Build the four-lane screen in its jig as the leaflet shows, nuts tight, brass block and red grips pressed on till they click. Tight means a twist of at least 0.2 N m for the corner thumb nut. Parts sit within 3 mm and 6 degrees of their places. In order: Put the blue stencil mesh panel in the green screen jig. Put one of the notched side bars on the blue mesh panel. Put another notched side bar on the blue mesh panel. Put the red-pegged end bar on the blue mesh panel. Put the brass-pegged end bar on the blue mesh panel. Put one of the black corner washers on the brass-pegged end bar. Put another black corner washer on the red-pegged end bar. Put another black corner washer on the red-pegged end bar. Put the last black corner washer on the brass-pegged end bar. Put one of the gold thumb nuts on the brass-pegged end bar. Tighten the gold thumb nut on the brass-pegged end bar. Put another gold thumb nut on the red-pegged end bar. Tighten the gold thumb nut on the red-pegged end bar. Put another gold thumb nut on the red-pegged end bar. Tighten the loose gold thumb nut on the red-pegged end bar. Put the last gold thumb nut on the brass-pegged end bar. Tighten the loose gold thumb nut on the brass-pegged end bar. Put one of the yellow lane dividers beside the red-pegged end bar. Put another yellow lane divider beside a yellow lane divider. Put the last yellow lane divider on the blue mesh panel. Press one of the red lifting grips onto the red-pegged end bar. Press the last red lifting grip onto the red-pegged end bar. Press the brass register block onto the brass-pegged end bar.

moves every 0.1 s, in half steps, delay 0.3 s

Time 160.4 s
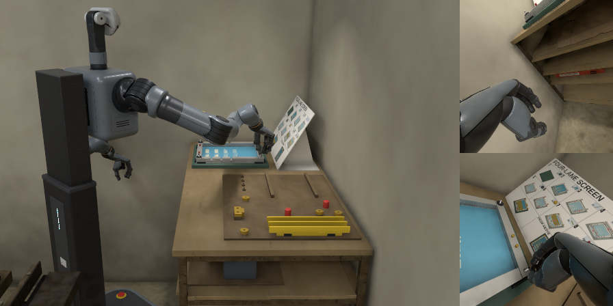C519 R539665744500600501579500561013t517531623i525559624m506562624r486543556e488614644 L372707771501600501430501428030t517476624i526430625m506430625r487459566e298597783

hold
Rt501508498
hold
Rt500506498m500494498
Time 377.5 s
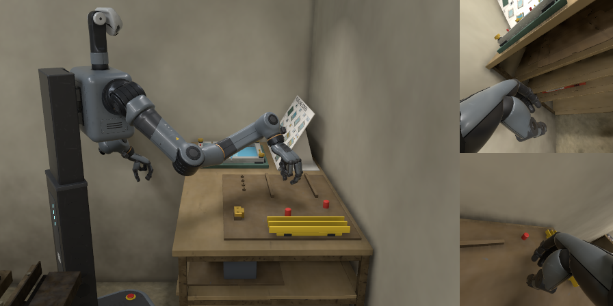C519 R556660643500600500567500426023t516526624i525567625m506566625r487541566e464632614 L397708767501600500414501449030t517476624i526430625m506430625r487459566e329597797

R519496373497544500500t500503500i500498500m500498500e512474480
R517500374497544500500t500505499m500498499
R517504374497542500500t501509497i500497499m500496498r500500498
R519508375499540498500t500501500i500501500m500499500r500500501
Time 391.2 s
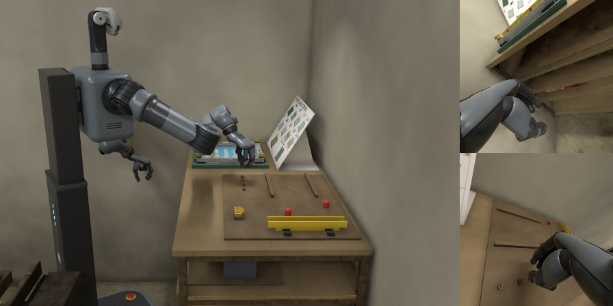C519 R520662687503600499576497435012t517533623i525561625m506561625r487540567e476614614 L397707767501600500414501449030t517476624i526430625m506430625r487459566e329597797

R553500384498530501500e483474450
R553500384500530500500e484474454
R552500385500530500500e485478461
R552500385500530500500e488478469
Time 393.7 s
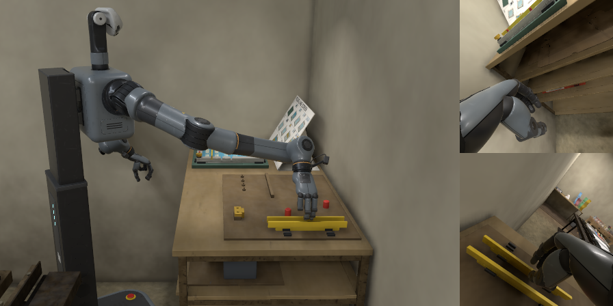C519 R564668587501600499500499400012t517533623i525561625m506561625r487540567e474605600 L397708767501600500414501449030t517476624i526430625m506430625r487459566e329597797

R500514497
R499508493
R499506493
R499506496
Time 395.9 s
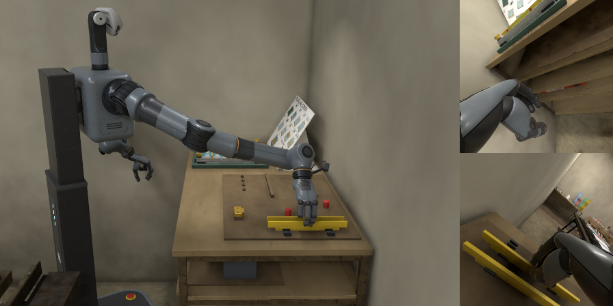C519 R564674586500600498501498400000t516539623i524555625m506555625r487541564e474607603 L397708767501600500414501449030t517476624i526430625m506430625r487459566e329597797

hold
R498488501
R498468501i499485494r500501498
R494448515500496500500
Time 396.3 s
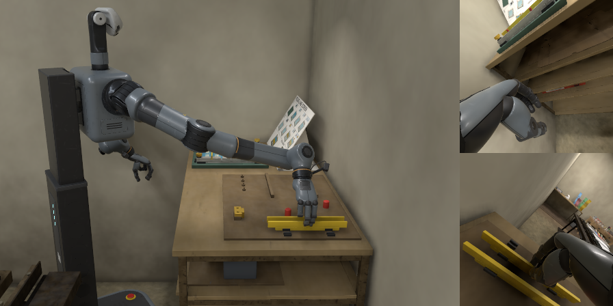C519 R564674586500600498501498400000t516539623i524555624m506555625r487541560e474607603 L397707767501600500414501449030t517476624i526430625m506430625r487459566e329597797

R484434544500486500500
R470440575500480500500r500501498e480464455
R460460601500478500500e485474468
R454478616500476500500e492490483
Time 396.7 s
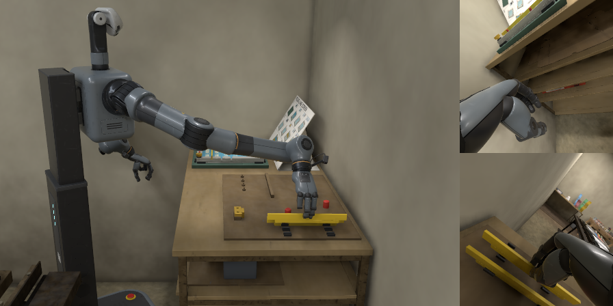C519 R563666588501600498503498400000t516539623i524555625m506555625r487541558e473605599 L398708767501600500414501449030t517476624i526430625m506430625r487459566e329597797

R453488621498474501500e496500495
R455492620500474503500e502506506
R453496621501472502500e510512515
R453496621500472500500e511516520
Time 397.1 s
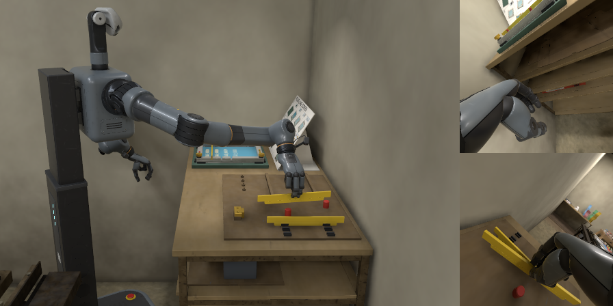C519 R554658611502600497521497402000t516539623i524555625m506555625r486542556e469600592 L397708767501600500414501449030t517476624i526430625m506430625r487459566e329597797

R453498621500472500500
R453498621500470500500
R452498620498470501500
R454498619498470501500e520520548
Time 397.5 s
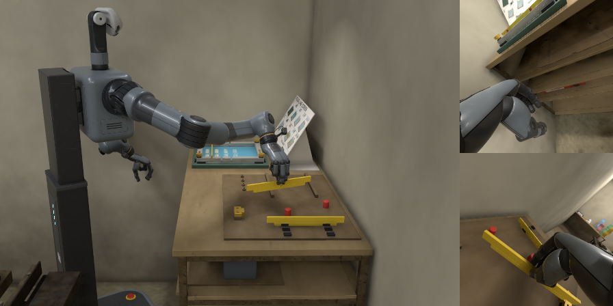C519 R545657637503600497540496409000t516539623i524555625m506555625r486542556e471602594 L397708767501600500414501449030t517476624i526430625m506430625r487459566e329597797

R454500619500470500500e521518552
R454500619500468500500e519522559
R454500619500468500500e517520563
R454498619500470500500e516516569
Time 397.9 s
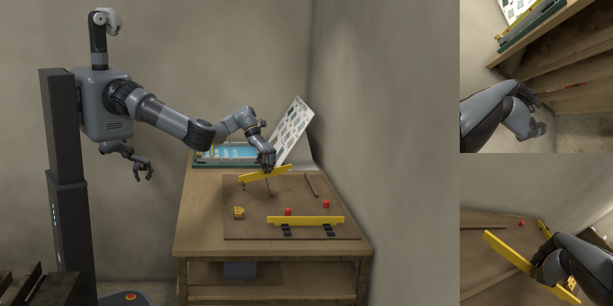C519 R535656663504600496560495420000t516539623i524555625m506555625r486542556e475607603 L397707767501600500414501449030t517476624i526430625m506430625r487459566e329597797

R454500619500470500500e514516573
R454500619502468499500e511512575
R452500617502468499500e508508578
R452500617502470499500e505506583
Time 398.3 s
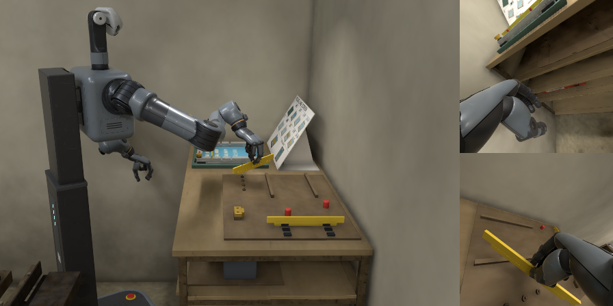C519 R524656690505600496577494437000t516539623i524555625m506555625r486542556e479611618 L397708767501600500414501449030t517476624i526430625m506430625r487459566e329597797

R452500617500470500500e500502587
R454500619500472500500e496498588
R454502619502472499500e490496587
R452502617502472499500e484494586
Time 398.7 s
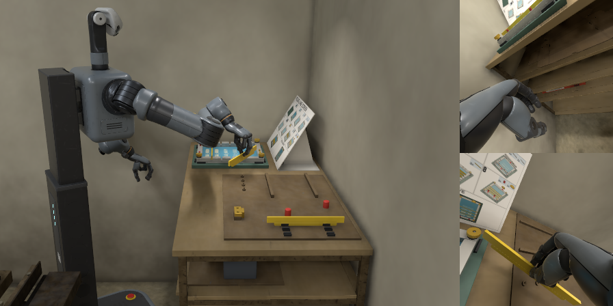C519 R514657716506600498590493456000t516539623i524555625m506555625r486542556e481613635 L397708767501600500414501449030t517476624i526430625m506430625r487459566e329597797

R452502617502472499500e478490589
R452502617502474499500e471488589
R455504617502476499500e464486590
R456510612502478499500e458486585
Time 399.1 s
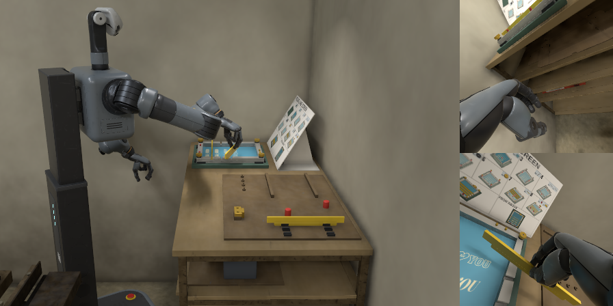C519 R504657742507600498597493476000t516539623i524555625m506555625r486542556e478612655 L397708767501600500414501449030t517476624i526430625m506430625r487459566e329597797

R460514601502478499500e453488576
R470522575502482499500e459492555
R485528540503488500500
R497526512
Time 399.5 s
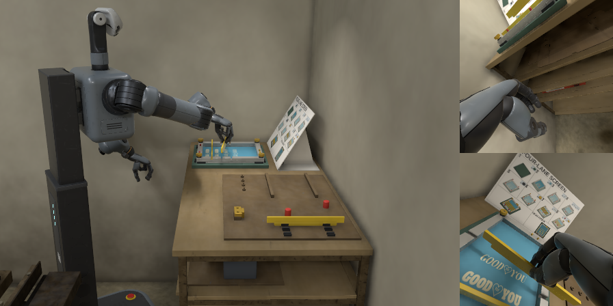C519 R494659767508600499600492494000t516539623i524555625m506555625r486542556e471609675 L397708767501600500414501449030t517476624i526430625m506430625r487459566e329597797

R503514500503498500500
hold
hold
hold
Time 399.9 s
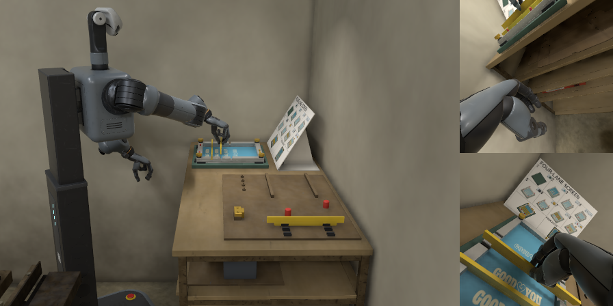C519 R491664775508600500600492502000t516539623i524555625m506555625r486542556e464609684 L397708767501600500414501449030t517476624i526430625m506430625r487459566e329597797

hold
hold
hold
hold
R500498497
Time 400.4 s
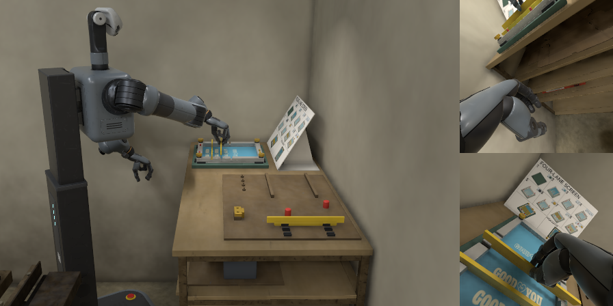C519 R491664775508600501600492502000t516539623i524555625m506555625r486542556e464609683 L397708767501600500414501449030t517476624i526430625m506430625r487459566e329597797

hold
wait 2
R500504500
R500508500500498500500
R499512498501496502500
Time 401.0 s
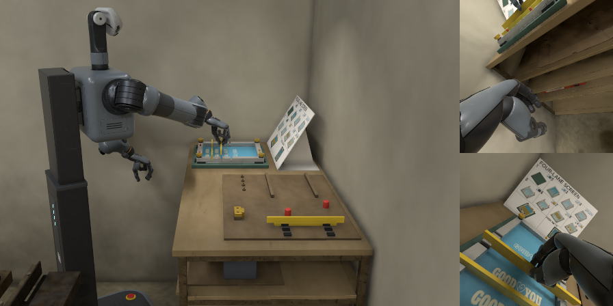C519 R492664775508600501600492502000t516539623i524555625m506555625r486542556e465609683 L397708767501600500414501449030t517476624i526430625m506430625r487459566e329597797

R500514497501496502500
R502512499501498502500
R502512499
R500510500t505527488i499484493r500501500
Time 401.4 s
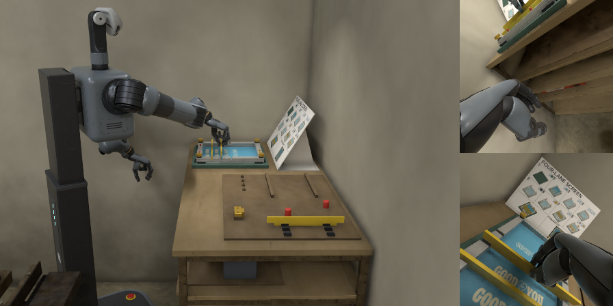C519 R491667775507600502600493504000t516539623i524555625m506555625r486542556e465610682 L397708767501600500414501449030t517476624i526430625m506430625r487459566e329597797

R500506500
hold
R499502498
hold
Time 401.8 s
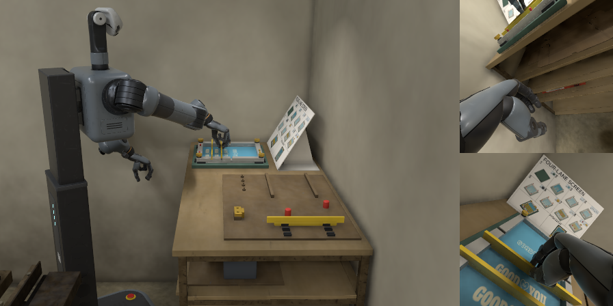C519 R492669775507600502600493504000t517539623i524555625m506555625r486543556e464611682 L397708767501600500414501449030t517476624i526430625m506430625r487459566e329597797

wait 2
R500502497
R502504499
R502506499
R499508498
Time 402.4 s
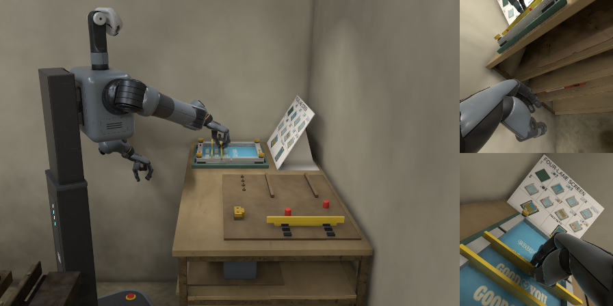C519 R491669775507600502600493504000t517539623i524555625m506555625r486543556e464611682 L397708767501600500414501449030t517476624i526430625m506430625r487459566e329597797

hold
hold
hold
hold
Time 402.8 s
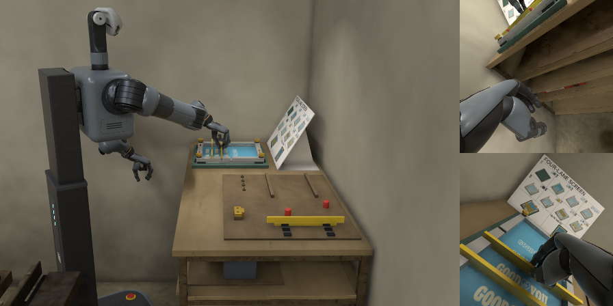C519 R492669775507600502600493504000t517539623i524555625m506555625r486543556e464612682 L397708767501600500414501449030t517476624i526430625m506430625r487459566e329597797

hold
R500506497
hold
R500508497500498500500
R502510496
R502508499
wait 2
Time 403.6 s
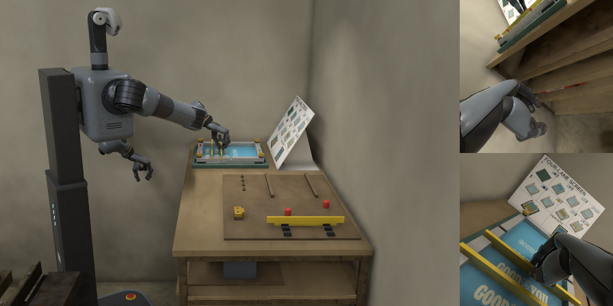C519 R491670775507600502600493505000t517539623i524555625m506555625r486543556e464612682 L397708767501600500414501449030t517476624i526430625m506430625r487459566e329597797

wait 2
Rt502514495i499492497m500493497
Rt500501500i500499500m500499500
Rt500499500i500501500m500501500
Rt500499500i500502500m500502500
R502502499t500499499i500502499m500502499
Rt500498500i500503500m500503500
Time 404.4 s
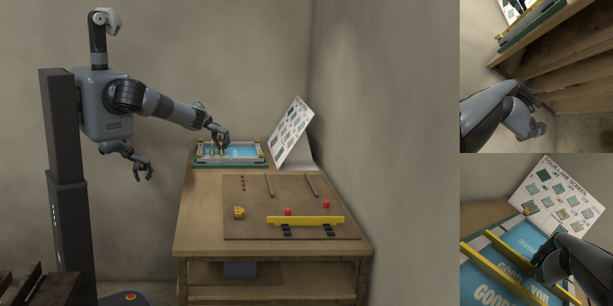C519 R492670775507600502600493505002t517537624i524556625m506555625r486543556e464612682 L397707767501600500414501449030t517476624i526430625m506430625r487459566e329597797

Rt500495500i500504500m500504500r500498504
R500496500r500497506
R500480500t500498500r500497506
R502464493500502500500r500499506
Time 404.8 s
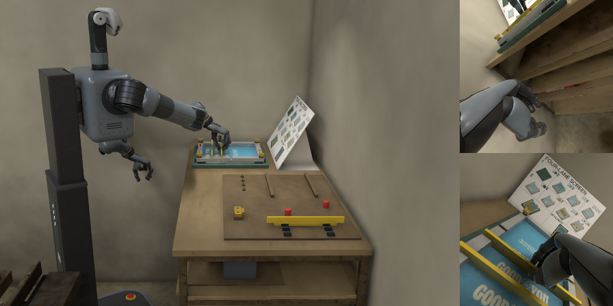C519 R492671775507600502600493505007t517535623i525559625m506558625r486543556e464612682 L397708767501600500414501449030t517476624i526430625m506430625r487459566e329597797

R516466456500512500500
R534478417501520502500r500500503e546504438
R547488391500524503500r500500502e549508420
R550494383498526501500e541512414
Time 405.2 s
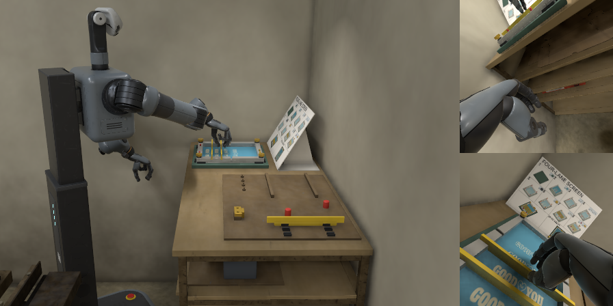C519 R492666773507600502600493504013t517532623i525561625m506561625r487540564e465611681 L397708767501600500414501449030t517476624i526430625m506430625r487459566e329597797

R549498382498528501500e534512411
R549500382498530501500e527510412
R548500380498530501500e520508413
R548500380498532501500e513506413
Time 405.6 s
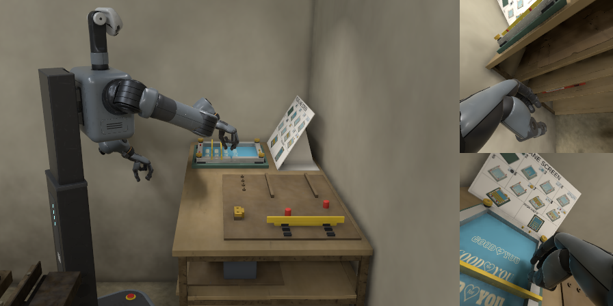C519 R503663747507600501598494482013t517532623i525561625m506561625r487540567e477613660 L398708766501600500414501449030t517476624i526430625m506430625r487459566e329597797

R551500381500532503500e508502417
R551502381500532503500e504500418
R548502380498534501500e499498419
R548500383498534501500e497494426
